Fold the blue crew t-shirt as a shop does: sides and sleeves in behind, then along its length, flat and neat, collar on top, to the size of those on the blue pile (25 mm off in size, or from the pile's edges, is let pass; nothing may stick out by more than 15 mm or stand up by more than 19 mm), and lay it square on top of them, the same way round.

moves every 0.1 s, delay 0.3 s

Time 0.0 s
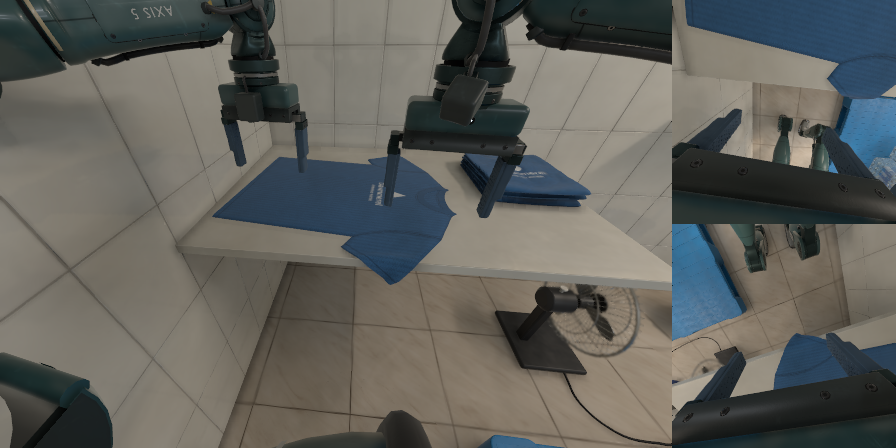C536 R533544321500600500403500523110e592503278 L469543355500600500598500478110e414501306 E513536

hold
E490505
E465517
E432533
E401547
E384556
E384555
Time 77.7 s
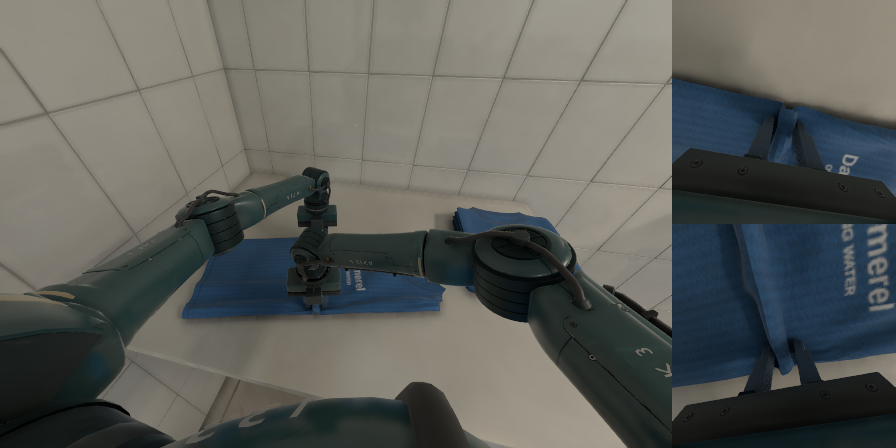C540 R488634334499600509600500504028e549553295 L485633387501600494600500504028e448565327 E518540

hold
R500503500500500500492 L500505500500500500492
hold
R500504501 L499505499
hold
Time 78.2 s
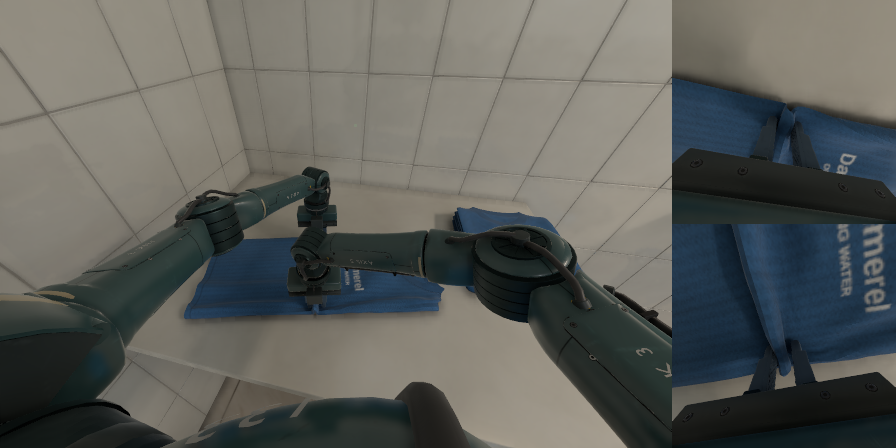C540 R488634334499600508600500504016e549553294 L485633387501600493600500504017e448565327 E518540

R501504500500500500494 L499505499499500500495
hold
hold
hold
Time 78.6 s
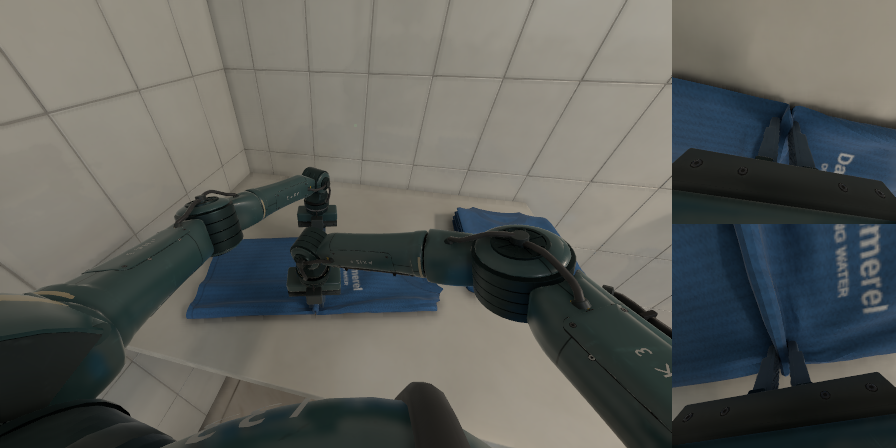C540 R488634334499600508600500504010e549553294 L485633387501600494600499504010e447565327 E518540

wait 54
R501491500 L499492500
R502478500499500499500 L499479500
R501470501500500499500 L499470501500499500500
R500469499500499499500 L500468500
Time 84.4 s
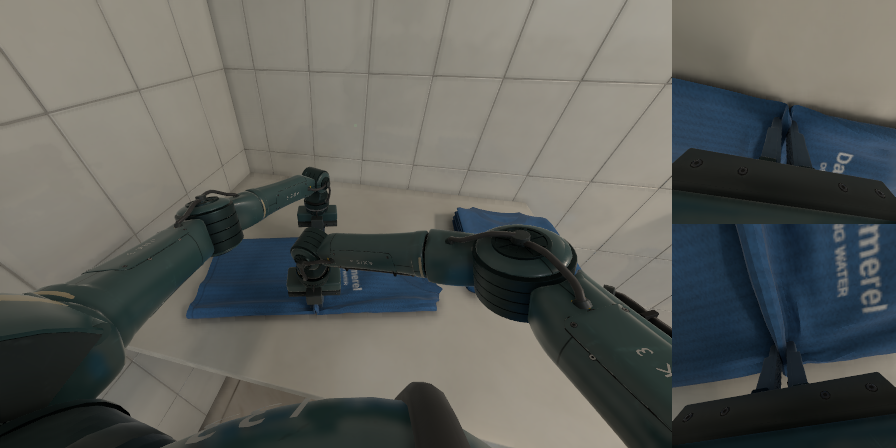C540 R488634334499600509600501504008e550552295 L485633387501600493600499504008e447564327 E518540

R501469499500499499500 L500470500
R501470500 L500471501499499500500
R501470500500500499500 L501471501
R501471500500499499500 L501471500500499499500
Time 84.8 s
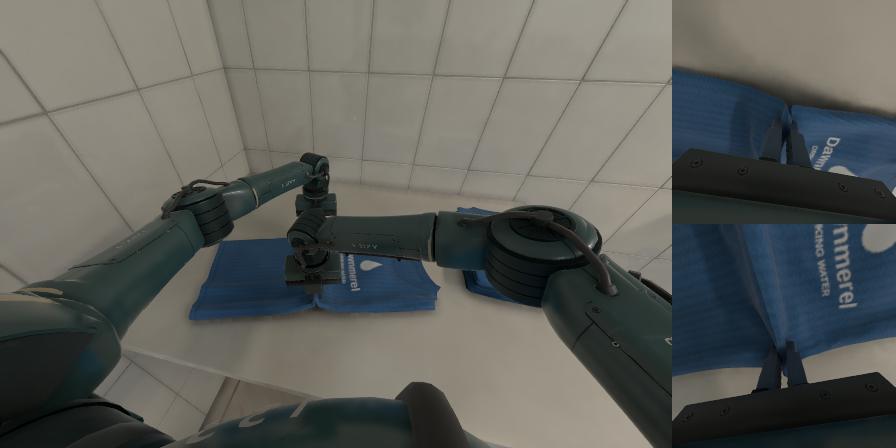C540 R488621333500600508600499505008e552544295 L485620386501600493600499505008e443559328 E518540

R501471500500499499500 L500472500
R501471499500499498500 L500473500500499499500
R502472499500499498500 L501472500500499499500
R502472500500499499500 L500472500500499499500
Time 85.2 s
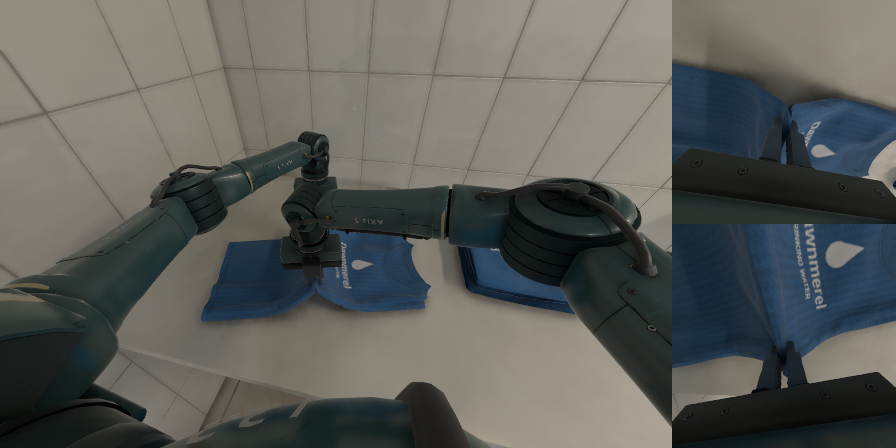C540 R489608333502600509600498506008e553537295 L485607386502600493600499506008e441553329 E518540

R502472500500499499500 L501472500500499499500
R502472500499499498500 L501473500500499498500
R502473500500499498500 L501473500500499498500
R502472500500499498500 L500472500500499498500
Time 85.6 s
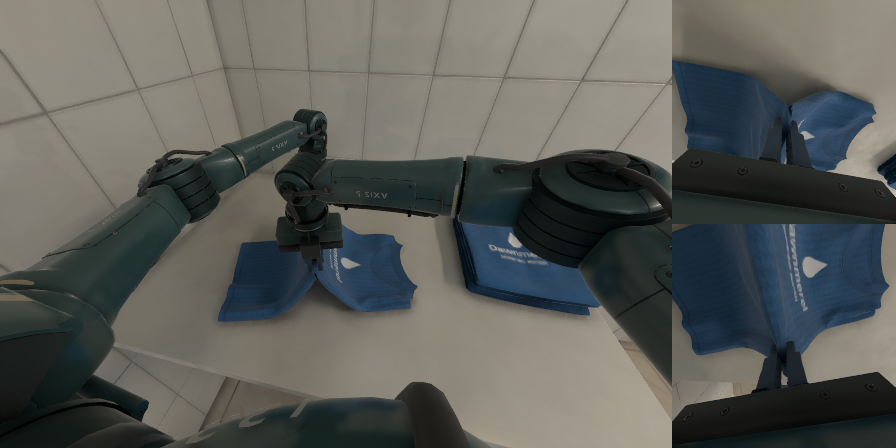C540 R490595333503600509600496507008e554530294 L485595386503600493600497508008e440548330 E518540

R503472500500498497500 L501471500500498498500
R504470500500498497500 L501470501500498497500
R505469501501498496500 L502469501500498496500
R506469502501498495500 L502469501500498495500
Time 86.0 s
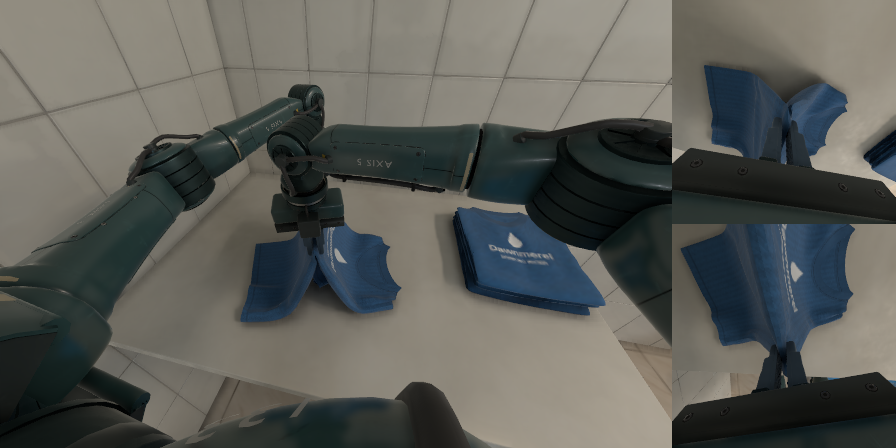C540 R491583333506599509599493509008e553523293 L485583386506600493599494510008e439542330 E518540

R506470501500498495500 L502469501500498495500
R506470501500497494500 L503470501500497495500
R508471502501497494500 L504471501500497494500
R509473502501497494500 L503472501501497494500
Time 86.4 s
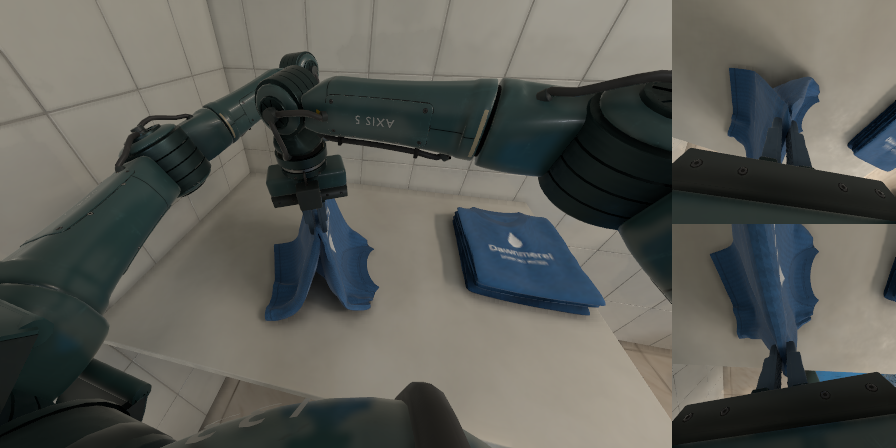C540 R493569334512599510598487512008e551516291 L486569387513599494598488513008e440536330 E518540

R509475502501497493500 L503475501501497494500
R509479502502496493500 L503479501501497494500
R509483503502496494500 L503482501501496494500
R510486503501497495500 L503486501501496494500
